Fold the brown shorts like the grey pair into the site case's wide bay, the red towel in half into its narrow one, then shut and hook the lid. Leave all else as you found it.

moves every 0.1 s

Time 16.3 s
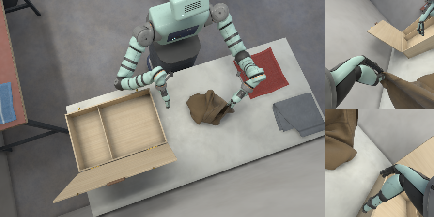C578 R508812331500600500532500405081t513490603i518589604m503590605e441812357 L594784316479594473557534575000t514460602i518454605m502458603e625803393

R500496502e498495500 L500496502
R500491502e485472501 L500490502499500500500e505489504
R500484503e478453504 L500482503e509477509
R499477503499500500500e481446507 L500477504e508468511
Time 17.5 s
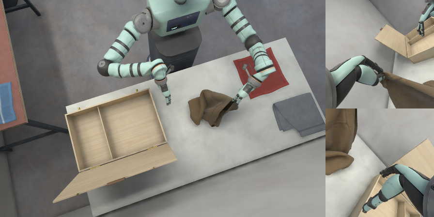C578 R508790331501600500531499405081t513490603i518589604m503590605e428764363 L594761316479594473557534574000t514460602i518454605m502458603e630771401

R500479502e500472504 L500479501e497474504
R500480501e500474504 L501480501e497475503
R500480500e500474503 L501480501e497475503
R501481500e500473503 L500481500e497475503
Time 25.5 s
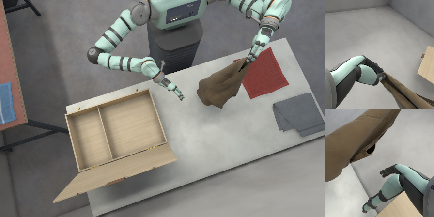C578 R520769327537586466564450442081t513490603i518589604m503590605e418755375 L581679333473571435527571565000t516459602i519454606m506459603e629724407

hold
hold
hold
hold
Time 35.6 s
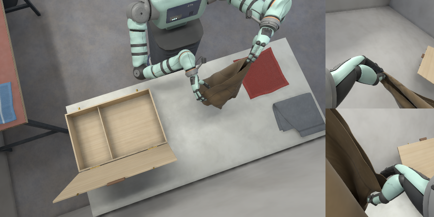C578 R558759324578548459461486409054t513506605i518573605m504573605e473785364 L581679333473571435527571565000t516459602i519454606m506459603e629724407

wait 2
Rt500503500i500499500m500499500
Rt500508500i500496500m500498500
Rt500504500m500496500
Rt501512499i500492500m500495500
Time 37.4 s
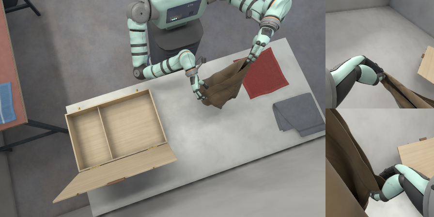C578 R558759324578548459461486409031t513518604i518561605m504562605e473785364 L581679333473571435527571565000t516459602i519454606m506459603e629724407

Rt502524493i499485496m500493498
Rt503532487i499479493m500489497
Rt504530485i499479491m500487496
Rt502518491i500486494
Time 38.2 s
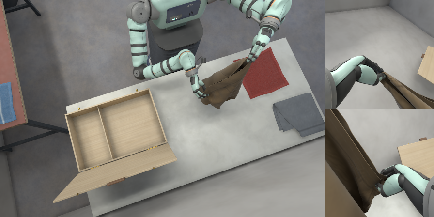C578 R558759324578548459461486409000t512541599i520548604m503549603e473785364 L581679333473571435527571565000t516459602i519454606m506459603e629724407

Rt505523485i494479489m501490496
Rt507524485i498477488
Ri498476487m501488495
Rt507525484
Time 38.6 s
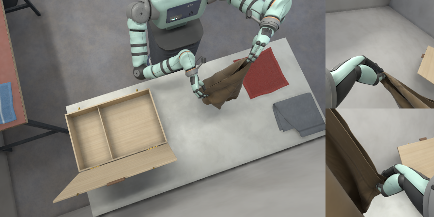C578 R558759324578548459461486409000t511541600i519548604m503549604e473785364 L581679333473571435527571565000t516459602i519454606m506459603e629724407

hold
Rt507526483i497475486m501487494
hold
hold
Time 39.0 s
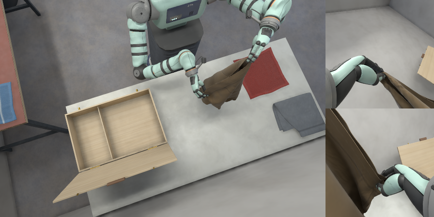C578 R558759324578548459461486409000t511541600i519549605m501548604e473785364 L581679333473571435527571565000t516459602i519454606m506459603e629724407

hold
Ri497474486
hold
hold
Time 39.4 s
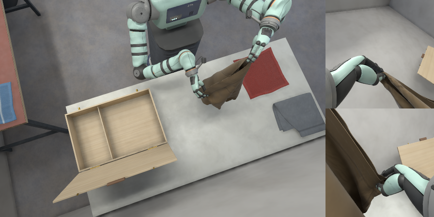C578 R558759324578548459461486409000t511541600i519549605m501547604e473785364 L581679333473571435527571565000t516459602i519454606m506459603e629724407

Rt507527482
hold
Ri497473485
Rm503488494
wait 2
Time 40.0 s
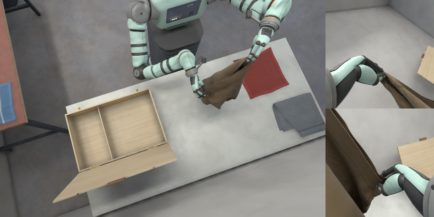C578 R558759324578548459461486409000t510541600i519548605m500547604e473785364 L581679333473571435527571565000t516459602i519454606m506459603e629724407

hold
hold
hold
hold
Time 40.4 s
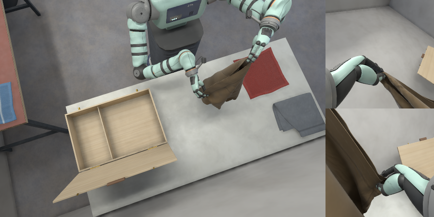C578 R558759324578548459461486409000t510541600i519548605m500547604e473785364 L581679333473571435527571565000t516459602i519454606m506459603e629724407

hold
hold
R497494502499499503500 L502501504501498500500
R494488503498497506500 L505505507501497500500
R491483504496496509500e493484491 L509509510501496500500
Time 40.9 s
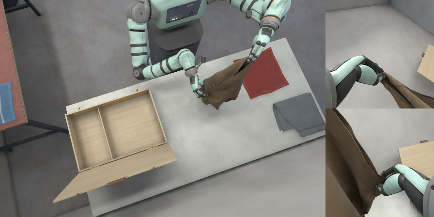C578 R557757325577551460464483408000t510541600i519547605m500547604e472784363 L582681334474571435525570567000t516459602i519454606m506459603e631725408

R489479504495495512500e491479489 L512512512502495500500
R489477504495494513500e492478489 L512514512503494499500
R489476504495494513500 L512514512503494499500
R488477504495494513500 L512514512503495500500
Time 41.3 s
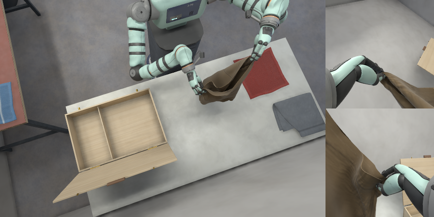C578 R552749326569562462476470408000t510541600i519547605m500547604e469775359 L588687339481574435520568571000t516459602i519454606m506459603e637728413

R488477504495494513500 L512513512502495500500
R489477504495494513500 L512513512502494499500
R489477505495494513500 L512513512503494499500
R488477505495494513500 L512513512503495500500e509508510
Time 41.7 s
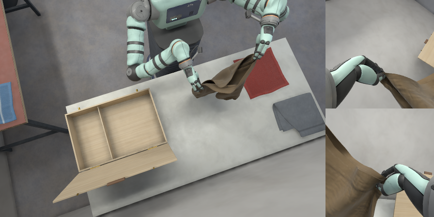C578 R547740327559572463492460409000t510541600i519547605m500547604e466765355 L595694343486576436514565574000t517459602i519454606m506459603e643731419

R488477505495494512500m504488494 L512514512503495500500
R489477504495495512500 L512514512503494499500
R489477504494495513500 L512513512502494499500
R489478505494494513500 L512513512502494500500
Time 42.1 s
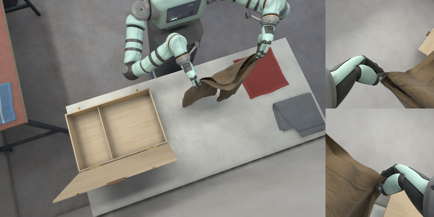C578 R542730329547579461508452412000t511542600i520547605m503548605e463754353 L601701348492578438508563578000t517459602i519454606m506459603e647734425

R488478505495494513500m502486493 L512513512503494500500
R488477505495494513500 L512513511503495499500
R488477505495494513500 L512513511503495499500
R489478505495494512500i496475486 L512514512503494499500
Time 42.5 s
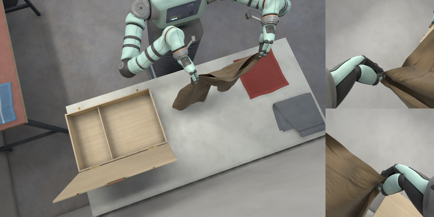C578 R537721330534585459526449418000t511541600i520546605m508552607e461744353 L607708353498580440502560580000t517459602i519453606m506459603e652736432

R489478504495495512500 L511513511502494500500
R491482504496496510500 L509510509502495500500
R493487504497497507500 L507507507
R495492502498498504500 L503503504501499500500
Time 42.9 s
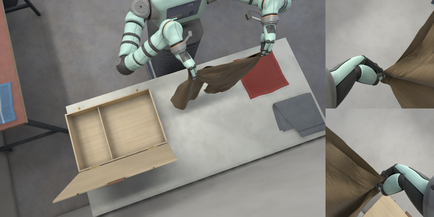C578 R533714332524586456539450423000t511541600i520546605m508552607e459736353 L611714356502582442496558582000t517459602i519453606m506459603e654737438

Rt507527481
hold
hold
hold
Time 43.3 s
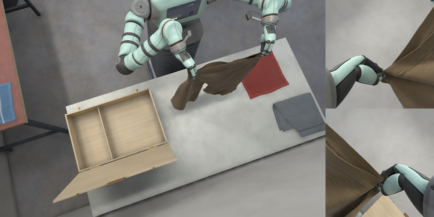C578 R533714331523586455541450424000t511541600i520546605m508552607e459736353 L612714356502582443496557582000t517459602i519453606m506459603e654737438

hold
hold
hold
L499498502
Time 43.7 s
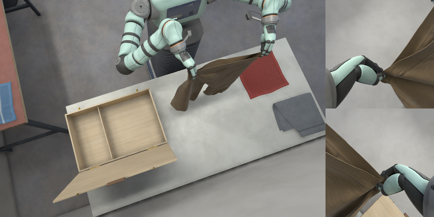C578 R533714332523586455540450424000t511541600i520546605m508552607e459736353 L612714356502582443496557582000t517459602i519453606m506459603e654737438

hold
hold
hold
hold
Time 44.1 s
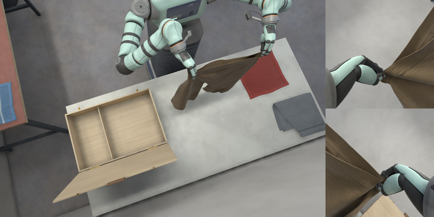C578 R533714332523586455540450424000t511541600i520546605m508552607e459736353 L611714357502582443496557582000t517459602i519453606m506459603e654737438

hold
hold
hold
hold
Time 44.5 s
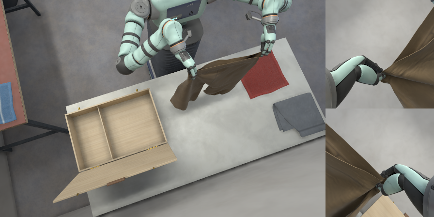C578 R533714332523586455540450424000t511541600i520546605m508552607e459736353 L612714357502582443496557582000t517459602i519453606m506459603e654737438

hold
hold
hold
hold
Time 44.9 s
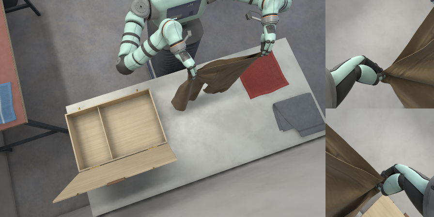C578 R533714332523586455540450424000t511541600i520546605m508552607e459736353 L612714357502582443496557582000t517459602i519453606m506459603e654737438

hold
hold
hold
hold
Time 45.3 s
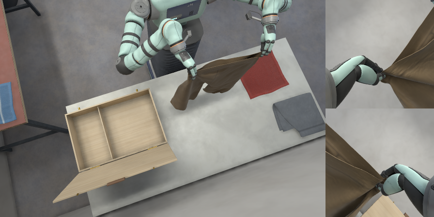C578 R533714332523586455540450424000t511541600i520546605m508552607e459736353 L612714357502582443496557582000t517459602i519453606m506459603e654737438

hold
hold
hold
hold
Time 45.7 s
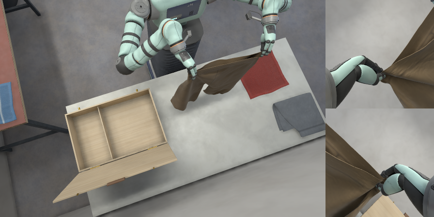C578 R533714332523586455540450424000t511541600i520546605m508552607e459736353 L612714357502582443496557582000t517459602i519453606m506459603e654737438

hold
hold
hold
hold
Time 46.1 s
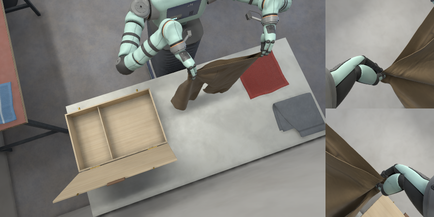C578 R533714332523586455540450424000t511541600i520546605m508552607e459736353 L612714357502582443496557582000t517459602i519453606m506459603e654737438

hold
hold
hold
hold
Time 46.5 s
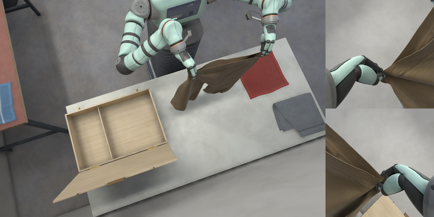C578 R533714332523586455540450424000t511541600i520546605m508552607e459736353 L612714357502582443496557582000t517459602i519453606m506459603e654737438

hold
hold
hold
hold
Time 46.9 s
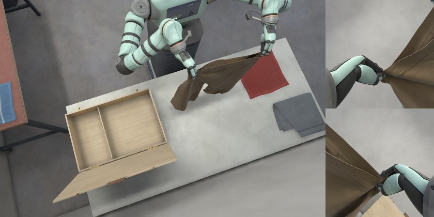C578 R533714332523586455540450424000t511541600i520546605m508552607e459736353 L612714357502582443496557582000t517459602i519453606m506459603e654737438

hold
hold
hold
hold
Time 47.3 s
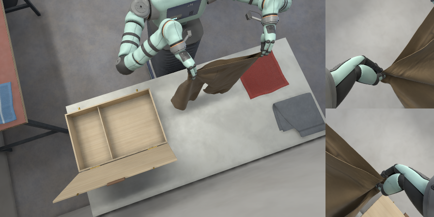C578 R533714332523586455540450424000t511541600i520546605m508552607e459736353 L612714357502582443496557582000t517459602i519453606m506459603e654737438

hold
hold
hold
hold
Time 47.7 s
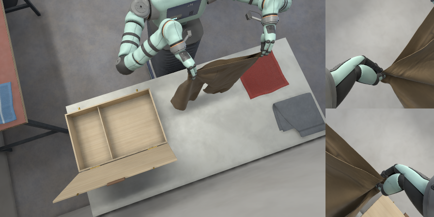C578 R533714332523586455540450424000t511541600i520546605m508552607e459736353 L612714357502582443496557582000t517459602i519453606m506459603e654737438

hold
hold
hold
hold
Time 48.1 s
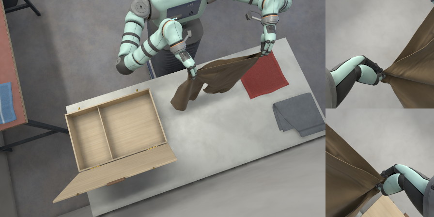C578 R533714332523586455540450424000t511541600i520546605m508552607e459736353 L612714357502582443496557582000t517459602i519453606m506459603e654737438

hold
hold
hold
hold
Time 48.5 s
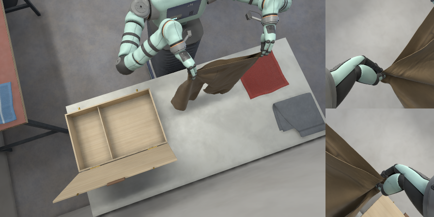C578 R533714332523586455540450424000t511541600i520546605m508552607e459736353 L612714357502582443496557582000t517459602i519453606m506459603e654737438

hold
hold
hold
hold
